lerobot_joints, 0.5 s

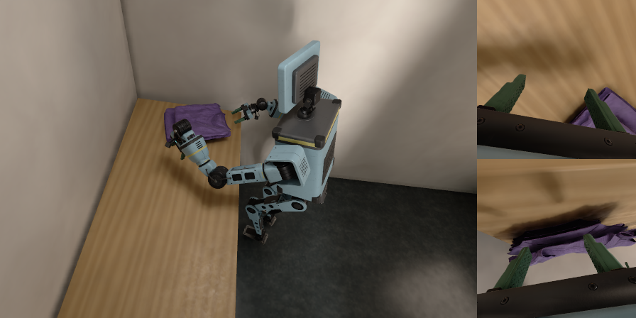R joints 24 36 -14 111 57 -48 -23, 509 -220 73, 63 56 -54, -66 75 0, 80. L joints 74 24 -22 78 34 -115 81, 605 316 194, 13 2 -99, 90 -41 11, 90. Torso joints 458. Base. Camera 41 1083 1436, 16 -58 -80, -87 -46 16
{"right_j1.pos": 23.6, "right_j2.pos": 36.1, "right_j3.pos": -14.1, "right_j4.pos": 111.0, "right_j5.pos": 56.7, "right_j6.pos": -48.1, "right_j7.pos": -23.1, "right_grip.pos": 72, "left_j1.pos": 73.9, "left_j2.pos": 23.5, "left_j3.pos": -21.6, "left_j4.pos": 77.9, "left_j5.pos": 34.3, "left_j6.pos": -115.5, "left_j7.pos": 81.0, "left_grip.pos": 82, "t1.pos": 458.3, "forward.pos": 0.0, "left.pos": 0.0, "turn_left.pos": 0.0}

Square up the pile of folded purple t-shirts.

{"right_j1.pos": 25.7, "right_j2.pos": 35.4, "right_j3.pos": -17.8, "right_j4.pos": 111.2, "right_j5.pos": 58.6, "right_j6.pos": -49.3, "right_j7.pos": -26.0, "right_grip.pos": 72, "left_j1.pos": 73.9, "left_j2.pos": 23.6, "left_j3.pos": -21.6, "left_j4.pos": 77.9, "left_j5.pos": 34.3, "left_j6.pos": -115.4, "left_j7.pos": 81.0, "left_grip.pos": 82, "t1.pos": 458.3, "forward.pos": 27.2, "left.pos": 14.9, "turn_left.pos": -5.3}
